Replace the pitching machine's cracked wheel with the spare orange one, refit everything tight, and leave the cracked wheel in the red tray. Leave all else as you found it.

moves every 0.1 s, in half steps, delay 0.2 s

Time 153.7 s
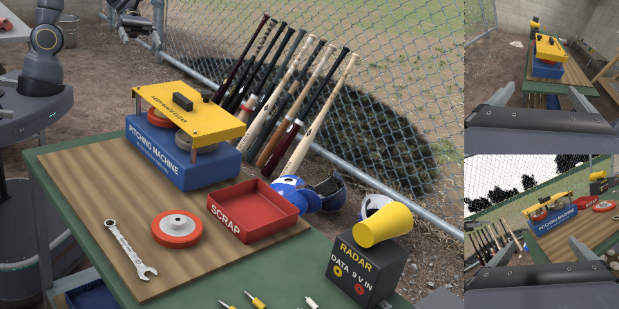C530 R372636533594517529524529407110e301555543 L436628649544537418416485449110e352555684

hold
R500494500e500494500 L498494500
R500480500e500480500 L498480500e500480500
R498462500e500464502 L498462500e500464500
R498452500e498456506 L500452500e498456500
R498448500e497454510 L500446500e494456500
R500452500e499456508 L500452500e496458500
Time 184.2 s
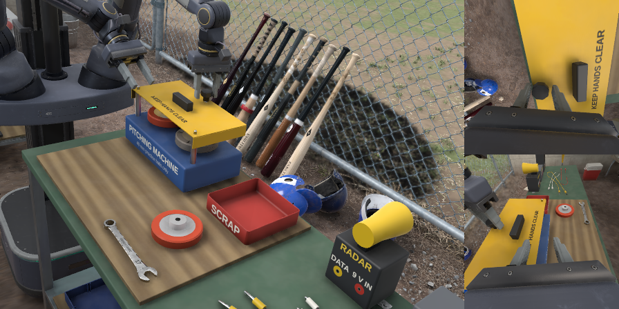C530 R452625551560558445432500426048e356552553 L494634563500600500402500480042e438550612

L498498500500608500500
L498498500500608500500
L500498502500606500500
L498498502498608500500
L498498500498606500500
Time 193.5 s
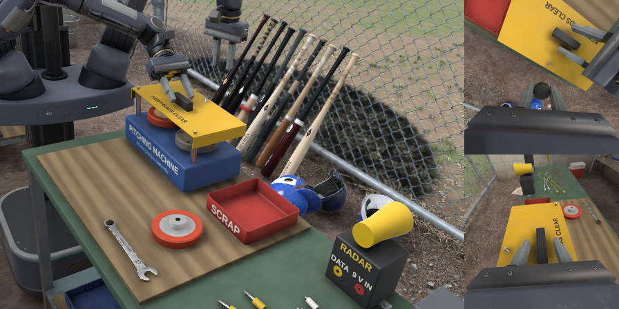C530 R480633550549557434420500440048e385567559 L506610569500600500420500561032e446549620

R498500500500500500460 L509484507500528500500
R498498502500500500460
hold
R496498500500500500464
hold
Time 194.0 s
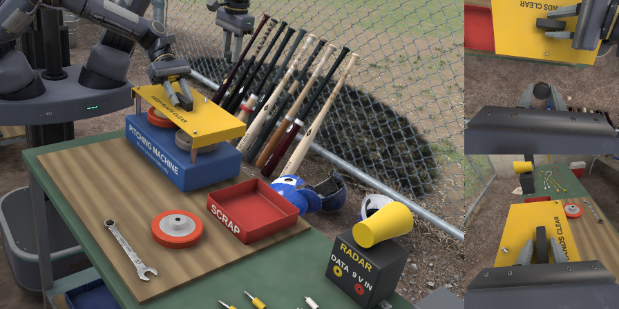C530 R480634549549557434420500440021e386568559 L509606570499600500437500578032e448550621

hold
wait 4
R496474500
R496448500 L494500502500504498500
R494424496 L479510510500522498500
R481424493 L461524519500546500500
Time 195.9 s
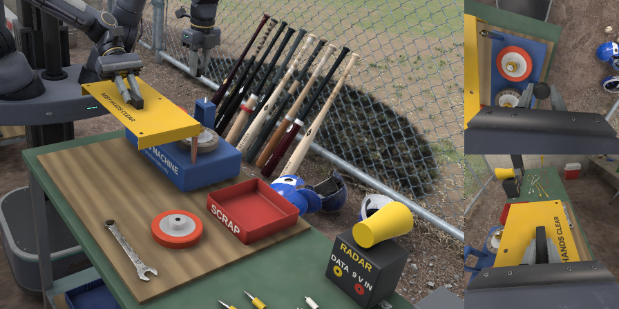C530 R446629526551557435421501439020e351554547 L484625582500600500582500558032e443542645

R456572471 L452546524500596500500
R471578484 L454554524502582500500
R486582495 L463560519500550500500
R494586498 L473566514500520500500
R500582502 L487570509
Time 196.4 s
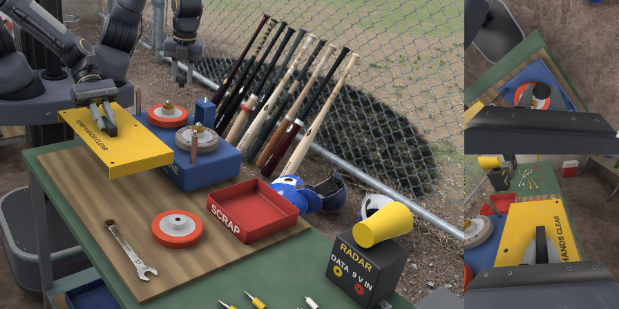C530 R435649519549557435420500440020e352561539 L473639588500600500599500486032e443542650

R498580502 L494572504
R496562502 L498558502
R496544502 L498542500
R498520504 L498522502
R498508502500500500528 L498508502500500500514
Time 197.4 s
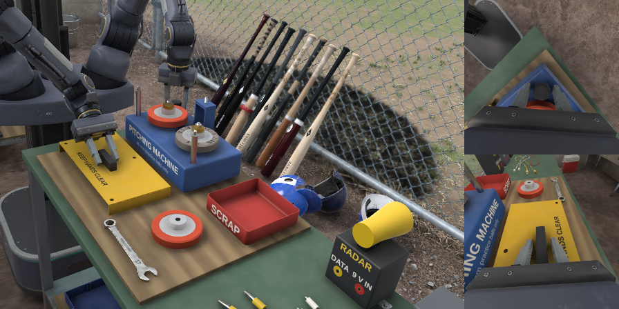C530 R435669519549557435420500440048e363575531 L471657589500600500599500485046e447544641

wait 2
R502470496 L498474500
R505446488 L500448500
R513444463500500500500 L502426498
R521462436502500502500 L510422495500504500500
R529486410 L529428484500524500500
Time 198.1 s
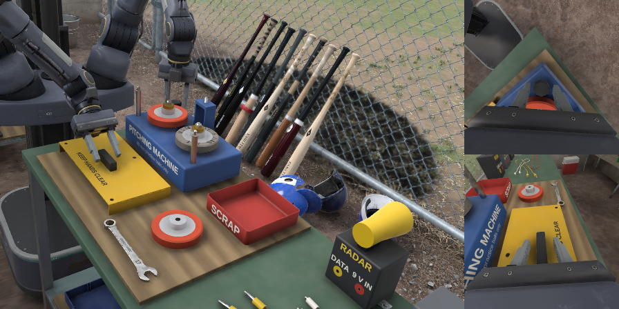C530 R436662517550557435420500440048e359570533 L472649589500600500599500485046e445542646

R534504397504500502496 L546438472500548500500
R536516393504500504500 L562458465500572500500
R536514391504500504500 L569472463500590500484e525512454
R536516391504500504500 L569480463500600500500
R536516393504500502500 L566482465500600500500
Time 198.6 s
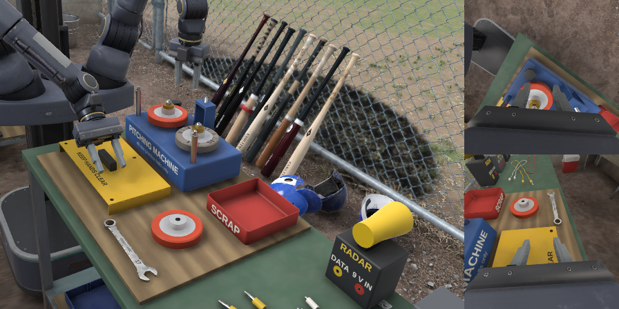C530 R445661491548561436420500440046e358574529 L483634583500600500585500447046e447544643

R536516393504502502500 L564482467500600500500
R536516393504502504500 L564482465498602498500
R535514403 L565482463498602498500
R528512418502500502500 L566482465500598500500
R519510438 L566482465500588500500
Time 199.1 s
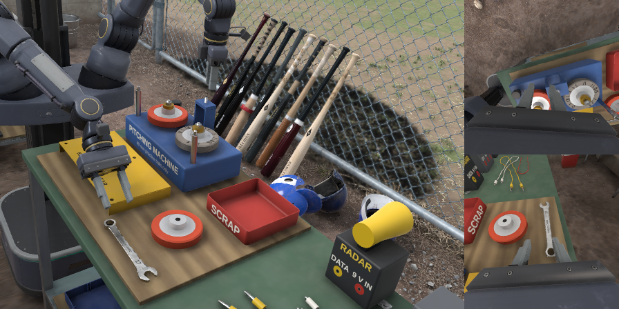C530 R455666463545565438420500441044e367589525 L501629573500600500510500400030e457550633

R513508461 L562484465498574500500
R505502482 L548486472498554498500
L533490481500532498500
L515492493500514498500
L504496498500504500500
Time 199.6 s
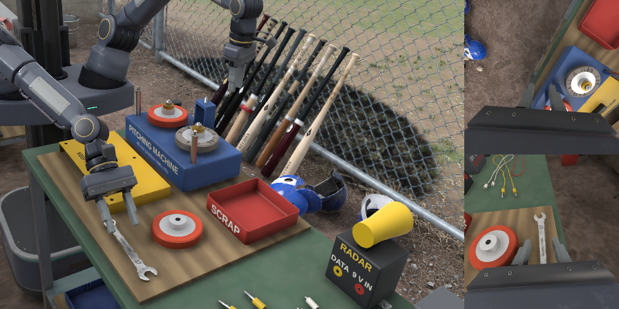C530 R459668450545565439420500441044e369599522 L516625564500600500447500415030e467560624

hold
hold
R506516494
R513532485502498500500
R511538485
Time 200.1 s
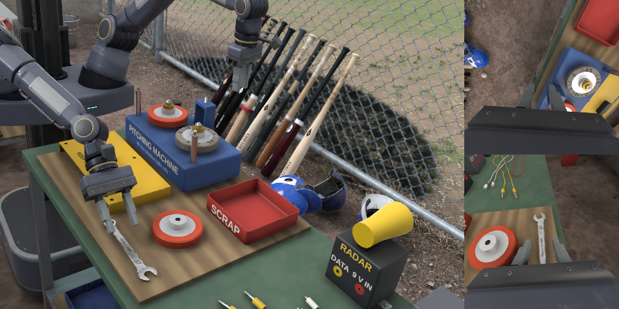C530 R459668450545565439420500441044e370600522 L518625563500600500443500418030e467561623

R507532487
R504526496 L496498502
R500520498
R498510500
R498506502
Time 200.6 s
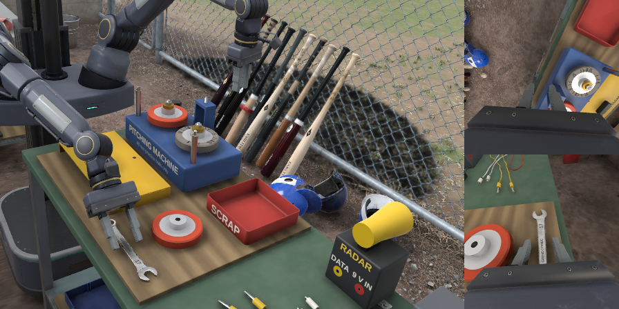C530 R462677447545566440420500440044e373611522 L518625563500600500444500417030e467561624

hold
hold
R498500502500500500460
R498500502500500500460
R498500502500500500460
R498500500500500500463
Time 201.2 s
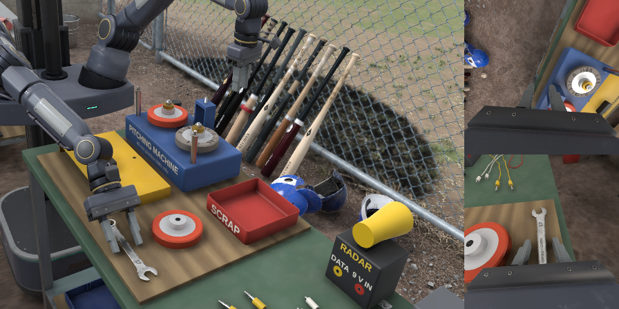C530 R462678447545566440420500440037e373611522 L518625563500600500444500417030e467561624

hold
hold
hold
hold
R496474506
R497450512
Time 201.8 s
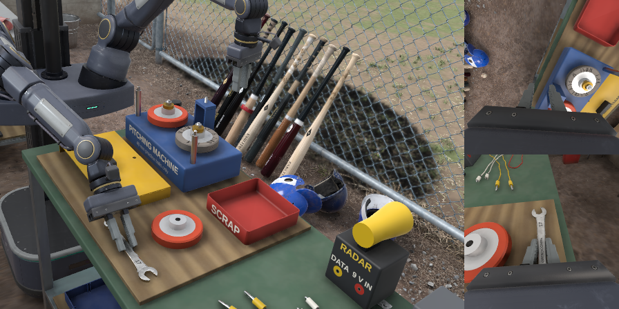C530 R462678447545566440420500440017e374611522 L518625563500600500444500417030e467561623

R500430526
R502432548500498500500
R504438576500494500500
R503448596500492500500
R504454610500492500500
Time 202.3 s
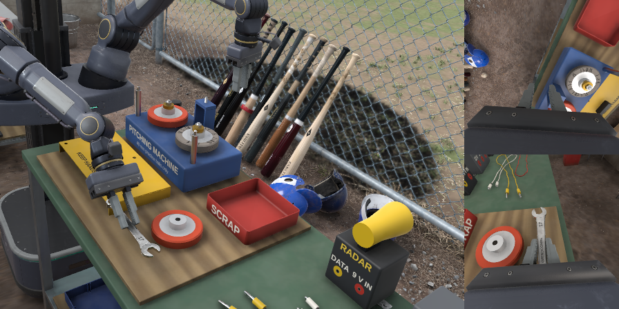C530 R462664456546566441421500439017e370595524 L518625563500600500444500417030e467561624

R505456612500492500500
R505458612502492500500
R505456612502490500500
R506456610500490500500
R506458610500488500500
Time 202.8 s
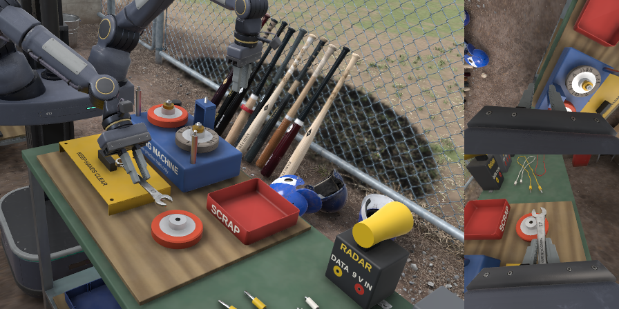C530 R464652485551566445426500433017e367575533 L518625563500600500444500417030e467561623

R507458612500488500500
R504456610500490500500
R506456610500490500500
R505458612500490500500
R505458612500490500500
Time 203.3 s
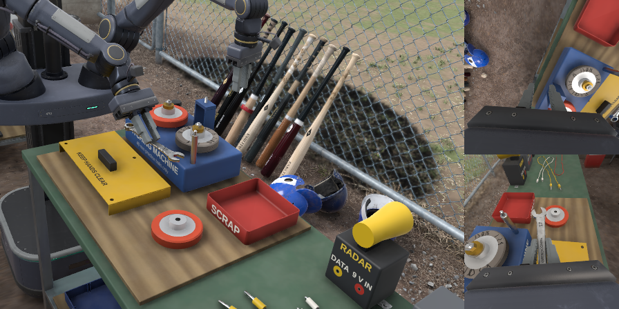C530 R466640517556566450434500425017e365563543 L518625563500600500444500417030e467561623

R504458606500490500500
R506458606500492500500
R504468600500494500500
R502494582
R501518560500496498500
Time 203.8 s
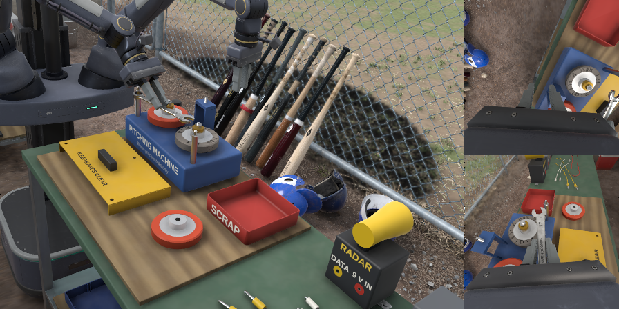C530 R467631542559566454439500421017e365556553 L518625564500600500444500417030e467561623

R500536532
R499540514
R496526504
hold
hold
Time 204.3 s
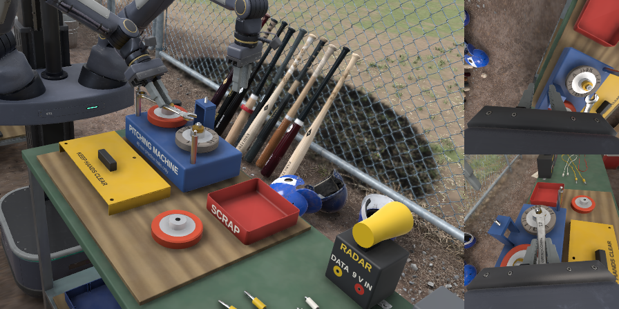C530 R468639551561566455440500420017e370558555 L518625563500600500444500417030e467561623

hold
R500508498500498500500
R502518496
R506516494
R512506495
R512500495
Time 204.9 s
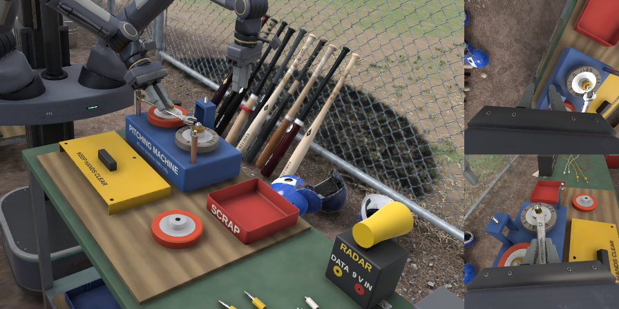C530 R468642550561566456441500419017e372559554 L518625564500600500444500417030e467561623

R512498495
R508496497
hold
R500496500
hold
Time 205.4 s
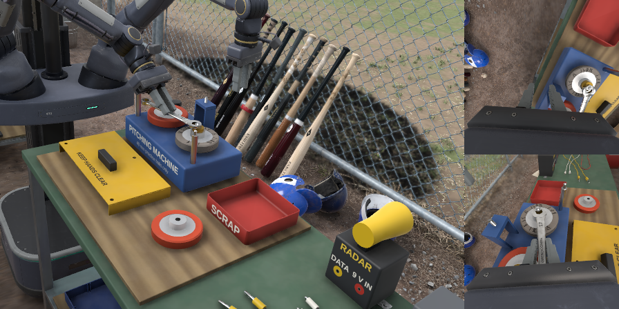C530 R471642549561566456441500419017e374560554 L518625563500600500444500417030e467561623

hold
hold
R504498498
R512498495500498500500
R505498492500490500500
R495498490500482498500
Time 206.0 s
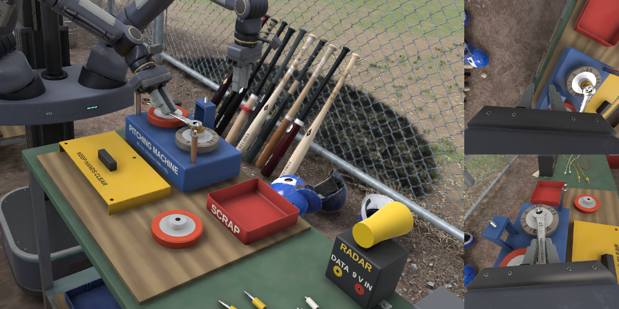C530 R473642549561566456441500419017e374561554 L518625564500600500444500417030e467561623

R491496485500476498500
R486496477498470500500
R486496471498468500500
R486498469498466500500
R488498469498466500500
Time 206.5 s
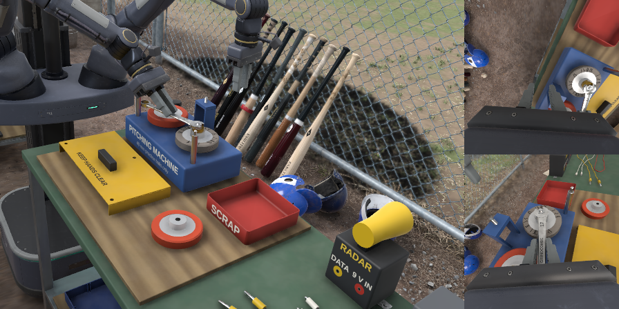C530 R472642546568566468457500410017e367561548 L518625564500600500444500417030e467561623

R490498471500464498500
R494498470500466498500
R496498474498470498500
R498498480498474498500
R499496484500478498500
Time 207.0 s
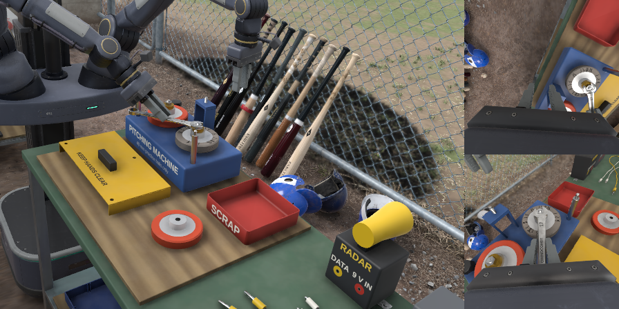C530 R470642538574566492488500401017e358565537 L518625563500600500444500417030e467561623

R499496492500488498500
hold
hold
R500496502
R496496500 L496500498
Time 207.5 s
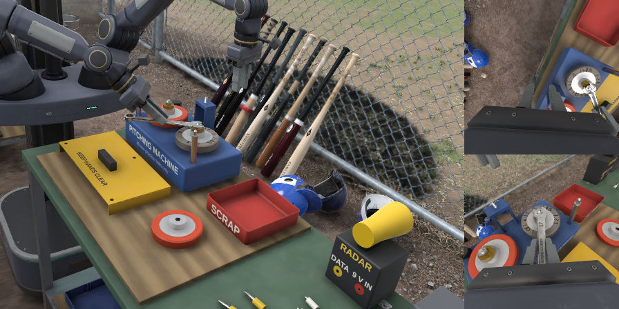C530 R469642536575566499498500400017e354572529 L518625563500600500444500417030e467561623

R482492497 L483504485500504500500
R463488493 L467508468500508500500
R461474493 L448514450500514500500
R471460494 L435520437500520498500
R479454492 L430522429498524498500
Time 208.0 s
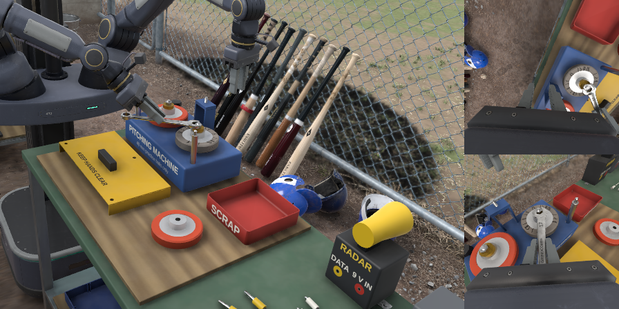C530 R465641535575566499498500400017e348571528 L514626559500600500440500420030e466562620

R481460481500504502500 L430522429498524500500
R472486452500514502500 L437520437500520500500
R462516427500526504500 L444518446500516500500
R455534407500536504500 L459512459500512500500
R452538399500544504500 L472508474
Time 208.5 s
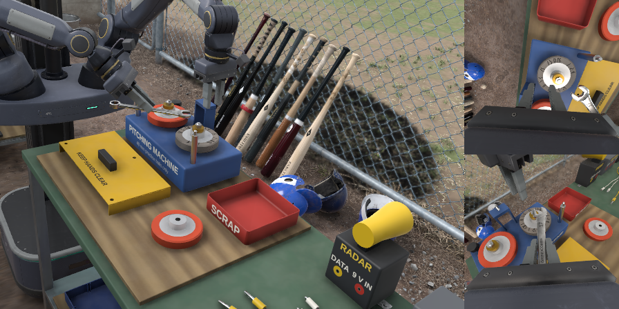C530 R459634527574567494491500400017e341568529 L497633541500600500426500433030e462564610

R450538396500550504500 L485504487498502500500
R448538394500554502500
R448536394498554498500
R446536396496550496500 L500498504500500500500
R451534405496542496500
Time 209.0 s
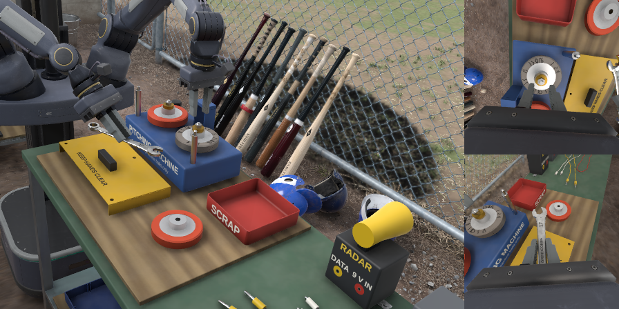C530 R445645497562569461447500415017e346561537 L491634536500600500423500436030e461565608

R458530419498532496500
R467522438498522496500
R477514460498512498500
R489504481498506500500
hold
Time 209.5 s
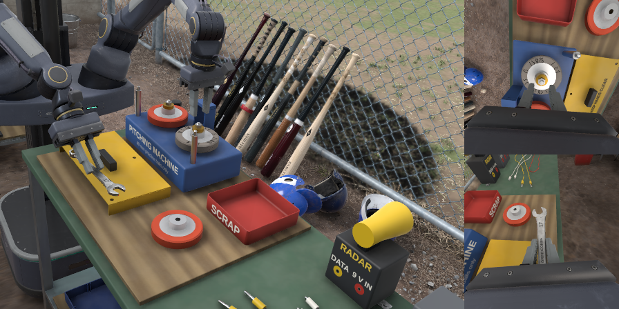C530 R435653477551566445427501432017e348565533 L492634536500600500423500436030e461565608

hold
R498500502
hold
hold
hold
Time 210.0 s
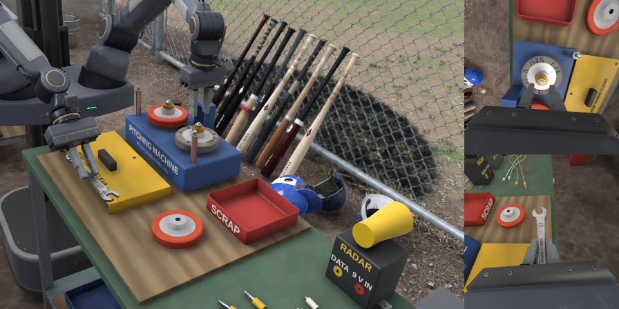C530 R435653476550566444426500433017e348565533 L492634536500600500423500436030e461565608

R500498504
hold
hold
hold
L500520502500498500500
L500540504500496500500
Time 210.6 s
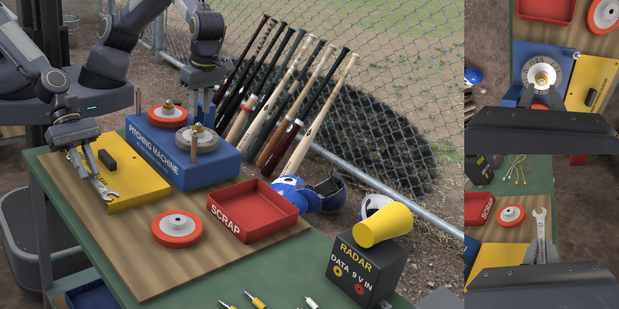C530 R435653476550566444426500433017e348565533 L492635536500600500423500436030e461565608

L498546504
L498536502500498500500
R498496502 L498522502
L498510502
L498500502
